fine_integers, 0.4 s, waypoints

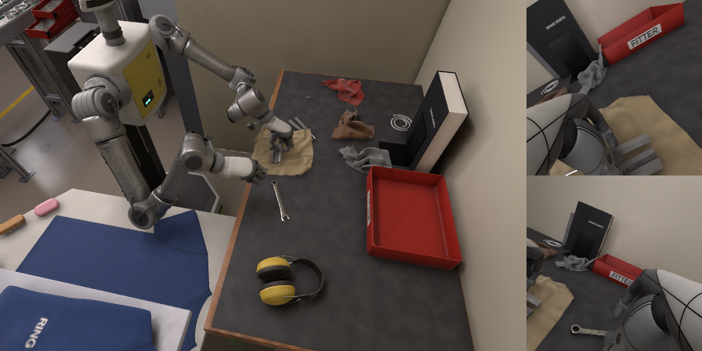R 608 -274 1022, 31 26 -91, 94 2 33, 8, tips 17 34 123, 18 69 124, 7 47 80, -11 44 71. L 658 -71 950, 1 -10 -99, -99 -11 0, 0, tips 18 -40 123, 19 -61 123, 7 -49 68, -11 -47 61. Base. Camera 775 -879 1820, -14 61 -78, 98 22 -1
60793,-27432,102222,20700,22073,6406,778,1685,3363,12255,1799,6865,12380,659,4657,8019,-1067,4355,7089,65814,-7136,95021,22898,-20446,1209,0,1780,-3951,12269,1895,-6114,12350,679,-4889,6795,-1095,-4671,6052,0,0,0

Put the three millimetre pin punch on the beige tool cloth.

60791,-27442,102218,20700,22070,6405,801,1682,3354,12253,1782,6854,12364,619,4739,8007,-1067,4371,7081,65749,-6996,93926,22503,-20068,1980,49,1680,-4835,11942,2017,-5342,11964,678,-4893,6790,-1094,-4674,6045,14,-16,-1
